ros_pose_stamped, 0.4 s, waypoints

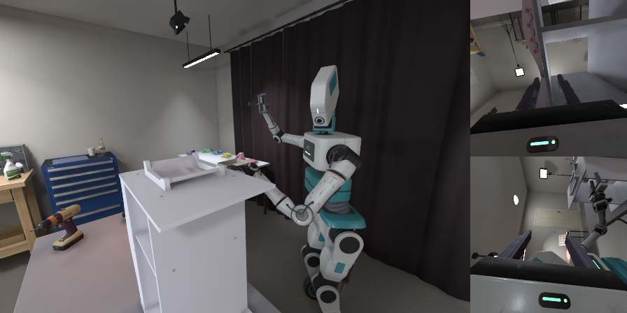R 379 -161 755, -3 100 -1, -9 -1 -100, 90. L 650 364 427, 73 69 0, -69 73 0, 47. Base. Camera 455 1104 703, 9 -97 -22, -100 -8 -3
right_pose: {position: {x: 0.3787, y: -0.1609, z: 0.7548}, orientation: {x: -0.709, y: 0.022, z: 0.045, w: 0.703}}
right_gripper: {position: 0.0898}
left_pose: {position: {x: 0.6504, y: 0.3640, z: 0.4270}, orientation: {x: -0.262, y: 0.657, z: 0.262, w: 0.657}}
left_gripper: {position: 0.0471}
base: {forward: 0.0000, left: 0.0000, turn_left: 0.000}

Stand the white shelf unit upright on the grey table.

right_pose: {position: {x: 0.3787, y: -0.1610, z: 0.7548}, orientation: {x: -0.709, y: 0.021, z: 0.045, w: 0.703}}
left_pose: {position: {x: 0.7260, y: 0.4345, z: 0.4273}, orientation: {x: -0.262, y: 0.657, z: 0.260, w: 0.657}}
left_gripper: {position: 0.0402}
